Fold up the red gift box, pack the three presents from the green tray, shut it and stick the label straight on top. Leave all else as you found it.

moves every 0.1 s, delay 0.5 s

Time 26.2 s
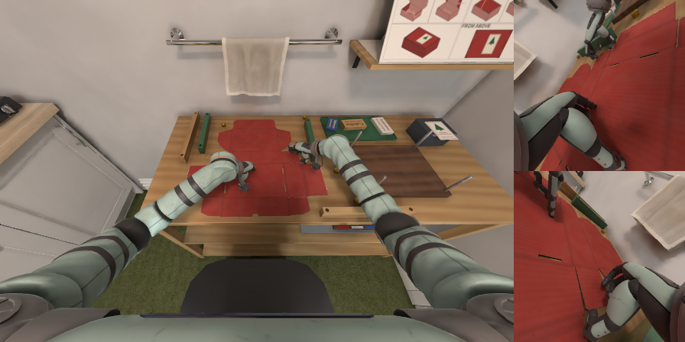C555 R541644371488599512432483571028t512511591i513566591m505537563e584604281 L490643342499600499449499414061t512510602i513409603m505463563e421609276 E500550

R486484500 Li501499499
R483486500 Li500499499
R481489499t499500500 Lt503497501
R480493499
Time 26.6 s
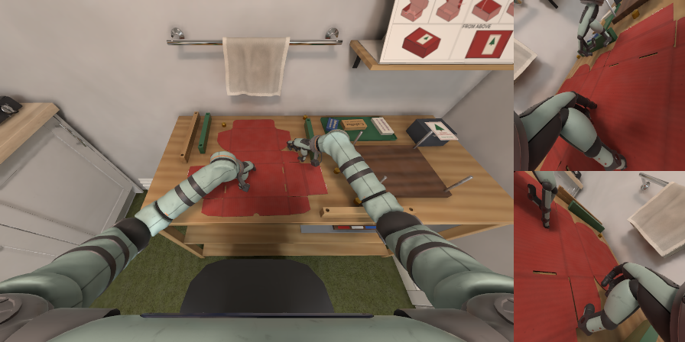C555 R538638370488598513432483571026t517513590i513566591m505537563e585604281 L490643342500600499449499414061t513509602i513408603m505463563e422609276 E500550

R481500501
R483507504 Li501499499
R482508503 Li501499499
R480507501 Li501499499
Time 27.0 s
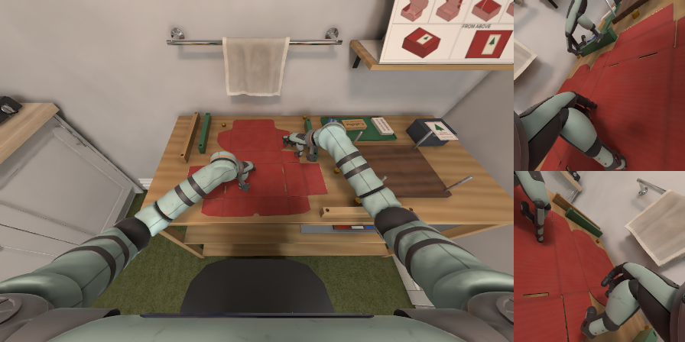C555 R532631370488598513432483572027t514512590i513566591m505537563e584602284 L490643342499600499449499414061t512509602i513409603m505463563e422609276 E500550

R480507499 Li501499499
R482509499 Li501499499
R485510499 Lt504497501
R487511499 Lt504497500
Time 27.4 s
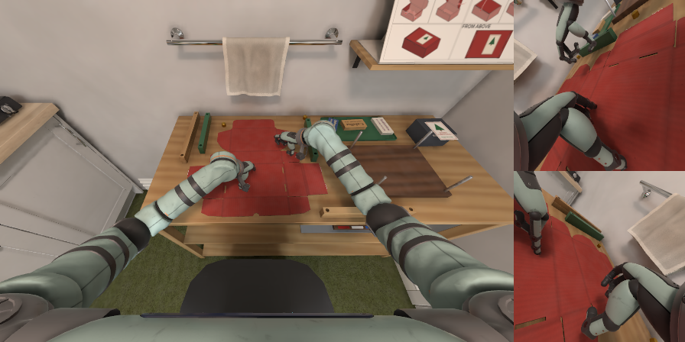C555 R524631371488598513432482571026t513512591i513566591m505537563e579602286 L490643342500600499449499414061t512509603i513409603m505463563e422609276 E500550

R490511500 Li500499499
R492510499 Li500499499
R496508499 Li500499499
R498507499 Li500499499
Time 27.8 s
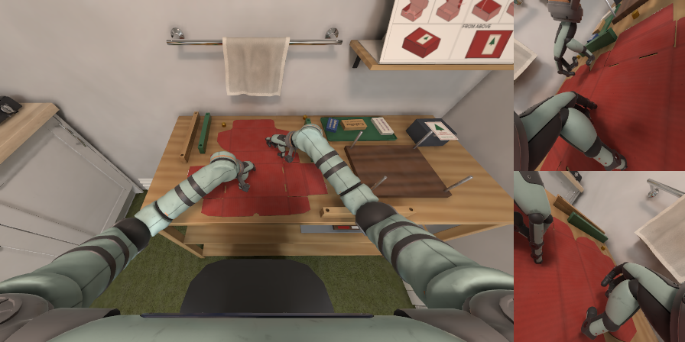C555 R516636371488598513432483571026t513512591i513566591m505537563e573603287 L490643342500600499449499414060t513509603i513409603m505463563e422609276 E500550

hold
R499500500
R500499500
hold
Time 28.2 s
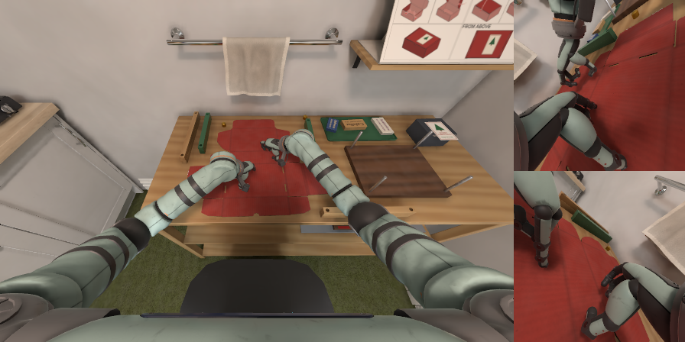C555 R511641371488598513432483571026t513512591i513566591m505537563e569604287 L490643342500600499449499414060t513509602i513409603m505463563e422609276 E500550

hold
hold
hold
hold
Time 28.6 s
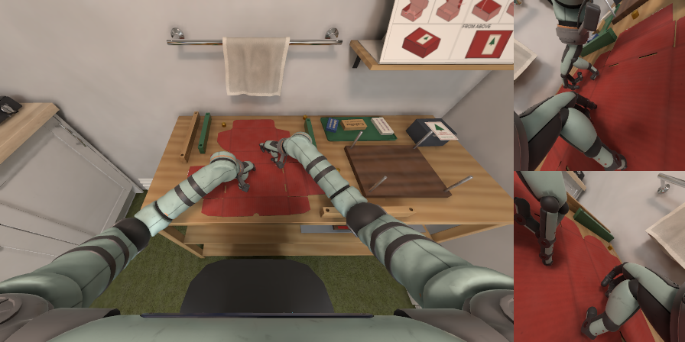C555 R510643371488598513432482571026t513512591i513566591m505537563e568604287 L490643342500600499449499414060t513509602i513409603m505463563e422609276 E500550

R520489504500496500500e510496503 L501504499
R540481508500494500500 L501506499500500500500
R550484506500495500500
R553491503 L501506498500499500500t504497501
R553498501498499499500 Li501500499
R548505501497500497500
R528513501497500496500
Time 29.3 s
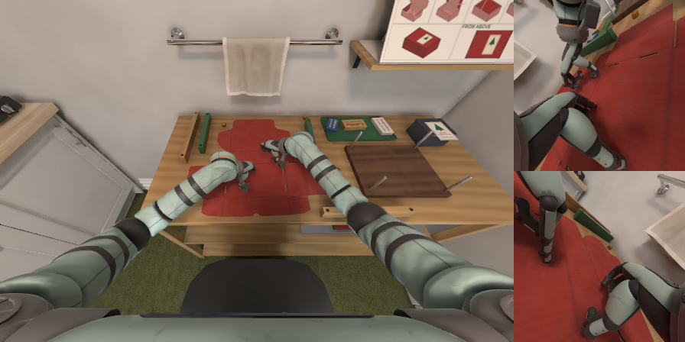C555 R514641372488598513431483570026t513512591i513566591m505537563e570603287 L490643343500600499449499414061t513509602i513409603m505463563e422609277 E500550

R508519500497500496500 Li502500499
R498517500497500497500 Li502500499
R497511500498500498500 Lt506497500i502500499
R497506500 Li502500499
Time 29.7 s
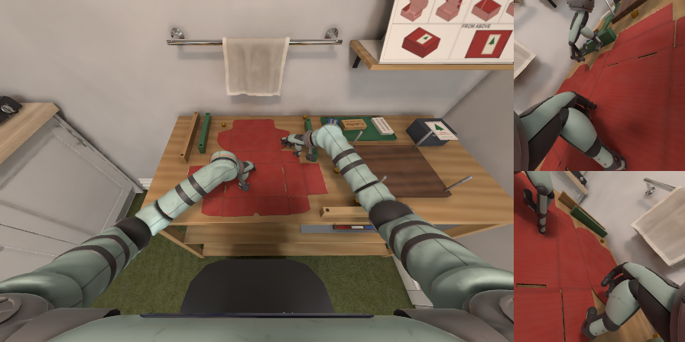C555 R539638375488599511427484567026t513512591i513566591m505537563e584600287 L490643343499600499449498414061t512510602i512409603m505463563e422609277 E500550

R496503499 Li502500499
R494502499 Lt506497501
R493502499
R493501500t502499500
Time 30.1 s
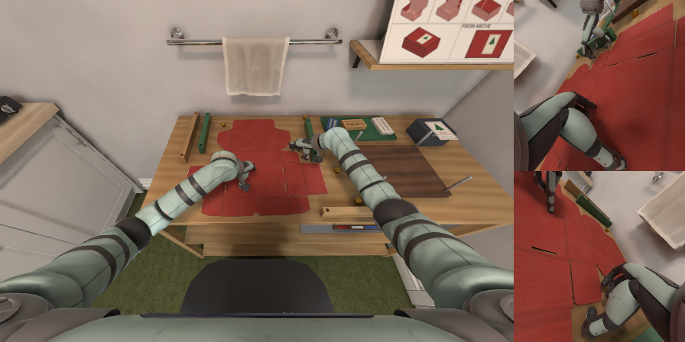C555 R543644375493600507426490567026t513512591i513566591m505537563e583599288 L490643343499600499449499414061t512510602i512409603m505463563e422609277 E500550

R493501499501500501500
R494501499t504500500
hold
Rt507501500 Li502500499
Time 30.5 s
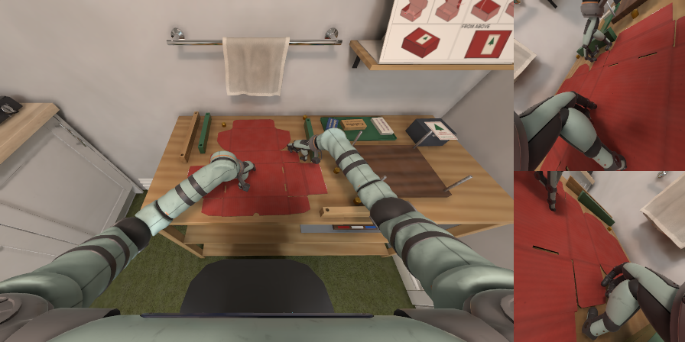C555 R541646375494600506426491567026t512513590i513566591m505537563e581599289 L490643343499600499449499414061t512509602i513409603m505463563e422609277 E500550

Rt507502500 Li502500499
Rt508502500 Li502500499
Rt509502500 Li502500499
R495499499502501503500t509503499 Li502500499
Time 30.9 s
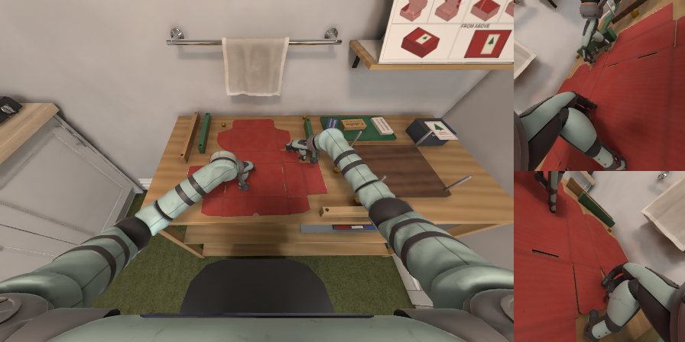C555 R540646375494600507426491567028t509511591i513566591m505537563e580600289 L490643343499600499449499414061t512510602i513409603m505463563e421609277 E500550

R495497499505501506500t509503499 Li502500499
R495494499505501505500t510503499
R494492498502501503500 Li502499499
R493489499
R492486499t510503499 Li503498499
R490483498 Li503498499
R488482498 Lt505496500
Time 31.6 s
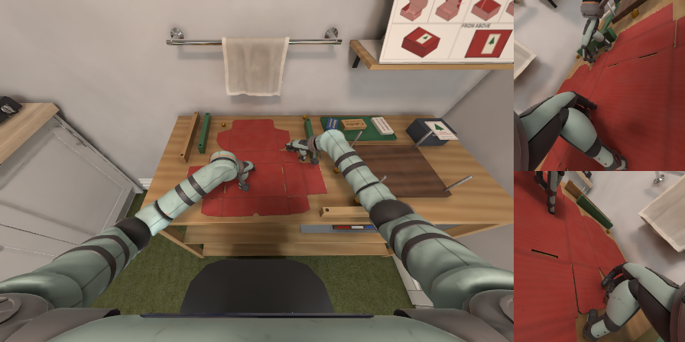C555 R540645375489599511427484566027t511512591i513566591m505537563e581601286 L490643343499600499449499414061t513510602i512410603m505463563e421609277 E500550

R486483499t509502499 Lt504496500i504497498
R483484499
R481486499 Li504497498
R479489499
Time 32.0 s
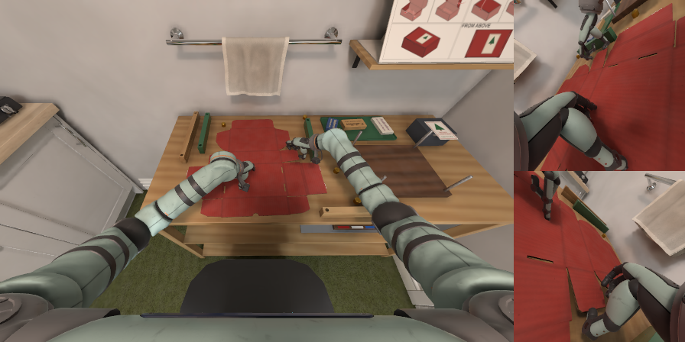C555 R539641375488599512427483566027t512512591i513566591m505537563e582601286 L490643343499600499449499414061t513510602i512410603m505463563e421609277 E500550

R479490499t503500500 Lt503496501i504497498
R480493499t500499500 Li504497498
R481500501t498499501 Li504497498
R482506503t497499501 Li504497498
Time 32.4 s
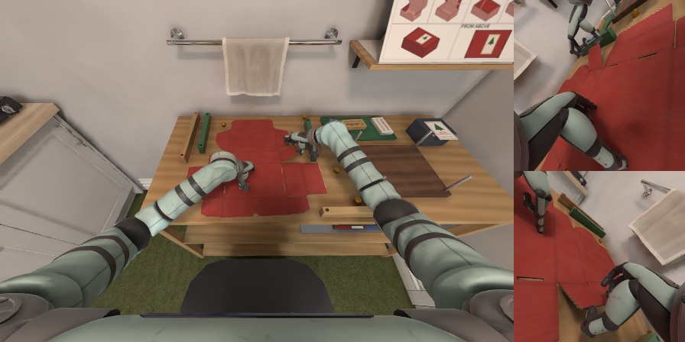C555 R535633375488599512427483566025t514514590i513566591m505537563e583599288 L490643343499600499449499414061t514510602i512410603m505463563e421609277 E500550

R482508503t497499501 L501506499t502496501i504497498
R481507501t498499501 Li504497498
R482509499t498499500 Lt501496501i503497498
R483510499t497499500 Li503496498
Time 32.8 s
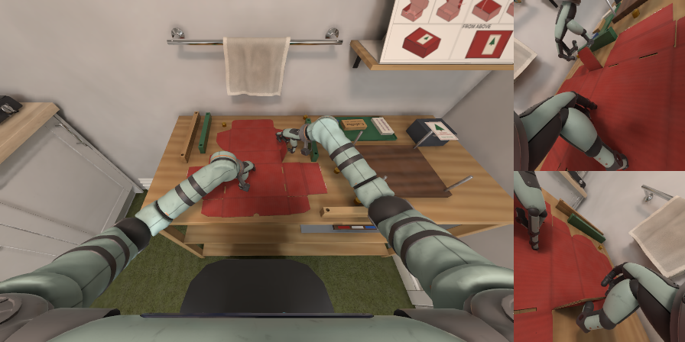C555 R526630374487599512427483567025t521514590i513566591m505537563e580599289 L490643343499600499450499414061t515510602i513410603m505463563e422609277 E500550

R485511500t496499500 Li503496498
R486512500t496499500 Li503496498
R490512500t497500500 Lt501496500
R493511499
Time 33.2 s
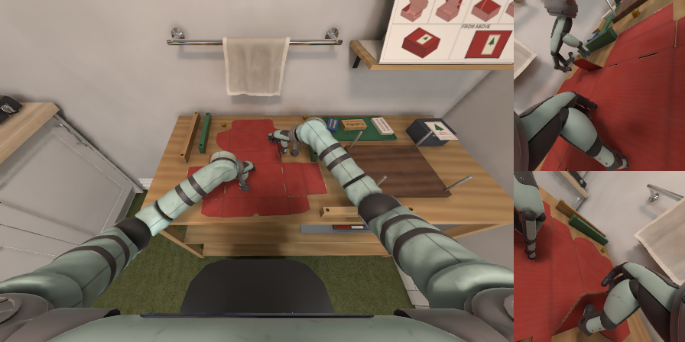C555 R518633375487599512427483567026t517513591i513566591m505537562e574599291 L490643343499600499450499414061t515510602i513410603m505463563e422609277 E500550

R496509499
R497507500
R499505500 Lt500496501
R500502500 Li502497498
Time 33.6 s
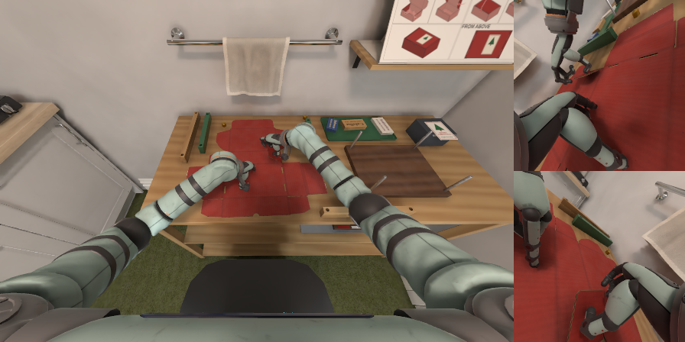C555 R511638375487599512427483567027t513512591i513566591m505537562e569600292 L490643343499600499450499414061t514510602i513409603m505463563e422609277 E500550

Rt501501500 Li502497498
Li502497498
hold
Rt501500500
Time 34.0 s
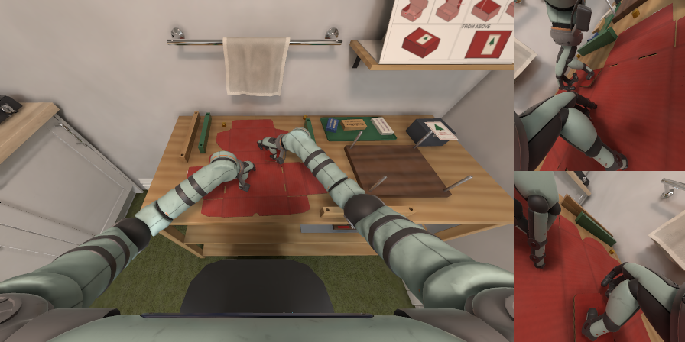C555 R508642374487598512427483567027t512512591i513566591m505537562e566600291 L490643343499600499450499414061t514510602i513409603m505463563e422609277 E500550

R501497500 Li502497498
R507480500500499500500
R514460500t501500500 Li502497498
R519456496500499500500
R522464489e521499496 Lt500496500i503497498
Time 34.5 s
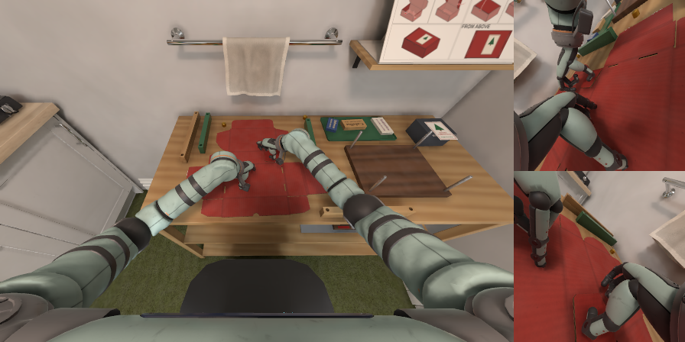C555 R508643374487599512427483567026t512513590i513566591m505537562e566600291 L490643343499600499450499414061t514510602i513409603m505463563e422609277 E500550

R524480478500498500500 Li503497498
R527495467500497500500 Li503498498
R529504460499497501500 Lt499496501
R530508457499497501500
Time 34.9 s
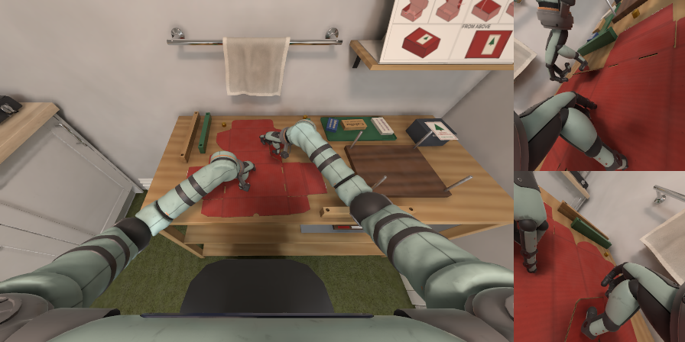C555 R513629374488598512427483566027t513512590i513566591m505537562e572599292 L490643343499600499450499414061t514510602i513409603m505463563e422609277 E500550

R529512456499498500500 Li502498498
R527515455498498499500 Lt499495501
R525516455498497499500e524509457
R524518455498497499500e520508455 Li503497498
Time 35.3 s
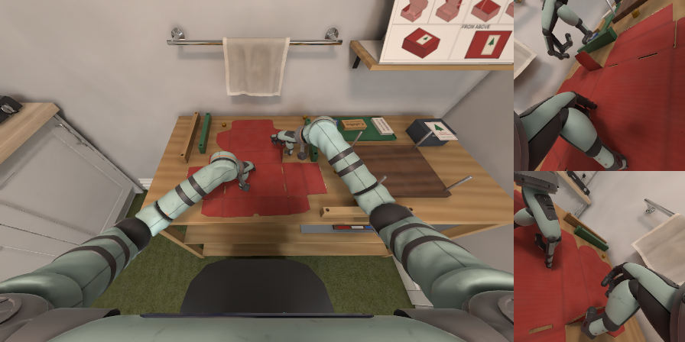C555 R523625363487598512425482564027t513512590i513566591m505537562e582602286 L490643343499600499450499414061t514510602i513409603m505463563e422609277 E500550

R523519455498498499500 Li503497498
R521520457498498499500 Li503497498
R513521472498499498500
R504522491497500497500
